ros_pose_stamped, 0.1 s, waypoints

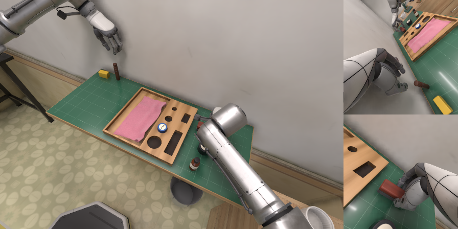R 678 -360 35, 1 0 -100, 100 7 1, 29, tips 14 26 134, 26 71 136, 7 71 135, -11 44 71. L 766 184 177, 19 0 -98, -1 100 0, 26, tips 15 -29 134, 26 -72 136, 7 -72 135, -11 -44 71. Base. Camera 252 -315 574, 59 19 -78, 41 -91 9
right_pose: {position: {x: 0.6778, y: -0.3595, z: 0.0349}, orientation: {x: 0.680, y: 0.733, z: 0.002, w: 0.004}}
right_gripper: {position: 0.0286}
right_thumb: {thumb_x: 0.0145, thumb_y: 0.0260, thumb_z: 0.1345}
right_index: {index_x: 0.0257, index_y: 0.0708, index_z: 0.1356}
right_middle: {middle_x: 0.0069, middle_y: 0.0707, middle_z: 0.1354}
right_ring: {ring_x: -0.0110, ring_y: 0.0439, ring_z: 0.0710}
left_pose: {position: {x: 0.7662, y: 0.1842, z: 0.1775}, orientation: {x: -0.005, y: 0.995, z: -0.001, w: 0.096}}
left_gripper: {position: 0.0261}
left_thumb: {thumb_x: 0.0151, thumb_y: -0.0294, thumb_z: 0.1339}
left_index: {index_x: 0.0255, index_y: -0.0717, index_z: 0.1356}
left_middle: {middle_x: 0.0070, middle_y: -0.0717, middle_z: 0.1353}
left_ring: {ring_x: -0.0108, ring_y: -0.0436, ring_z: 0.0710}
base: {forward: 0.0000, left: 0.0000, turn_left: 0.000}

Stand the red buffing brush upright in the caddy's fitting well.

right_pose: {position: {x: 0.6784, y: -0.3596, z: 0.0338}, orientation: {x: 0.678, y: 0.735, z: -0.002, w: 0.004}}
right_gripper: {position: 0.0125}
right_thumb: {thumb_x: 0.0165, thumb_y: 0.0470, thumb_z: 0.1285}
right_index: {index_x: 0.0247, index_y: 0.0628, index_z: 0.1326}
right_middle: {middle_x: 0.0061, middle_y: 0.0619, middle_z: 0.1322}
right_ring: {ring_x: -0.0110, ring_y: 0.0439, ring_z: 0.0693}
left_pose: {position: {x: 0.7657, y: 0.1845, z: 0.1774}, orientation: {x: -0.006, y: 0.996, z: -0.001, w: 0.094}}
left_gripper: {position: 0.0264}
left_thumb: {thumb_x: 0.0148, thumb_y: -0.0295, thumb_z: 0.1339}
left_middle: {middle_x: 0.0071, middle_y: -0.0720, middle_z: 0.1351}
left_ring: {ring_x: -0.0108, ring_y: -0.0429, ring_z: 0.0710}
